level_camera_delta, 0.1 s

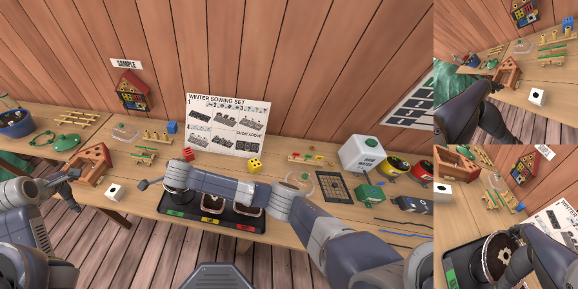R -161 599 336, 0 100 0, -39 0 92, 96, tips 15 -21 118, 21 112 121, 4 112 123, -13 111 119, -28 104 103. L -478 536 248, 0 100 1, 57 0 -82, 96, tips 15 20 119, 21 -112 121, 4 -114 121, -13 -115 117, -29 -112 97. Base. Head 0 49. Camera 1548, 0 75 66, 100 0 0

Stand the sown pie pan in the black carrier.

R501499499500500500500t497506502i501494502m499496500r500495502l500500500 L501499499500500500500t500500500i501496497m500500500l500499500 B500500499
